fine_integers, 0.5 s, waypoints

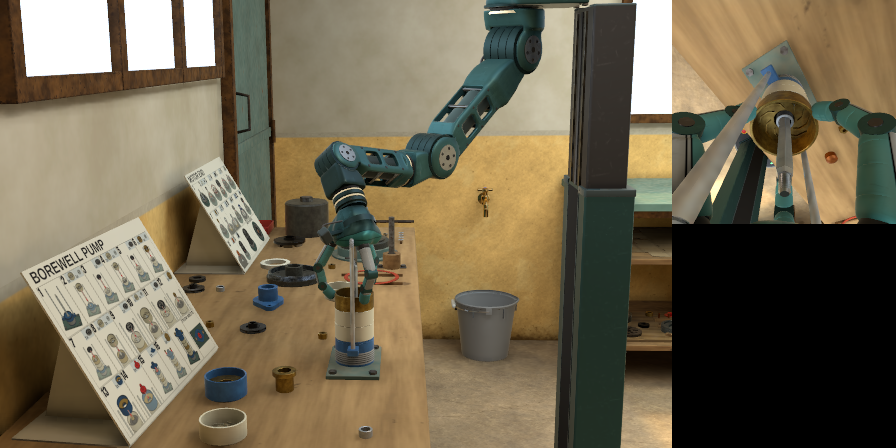R 415 453 140, 1 3 -100, 50 -86 -2, 65, tips 0 -40 150, 35 20 150, -37 21 150. Base. Camera 330 1911 565, 8 -98 -20, -100 -8 -2
41535,45292,14006,-30076,-8120,-270,6547,0,-4009,14967,3506,2024,15008,-3683,2126,14989,0,0,0

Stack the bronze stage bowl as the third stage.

41524,45230,14065,-30061,-8133,-311,5091,0,-2050,14357,806,1024,14111,-810,442,13768,11,0,0
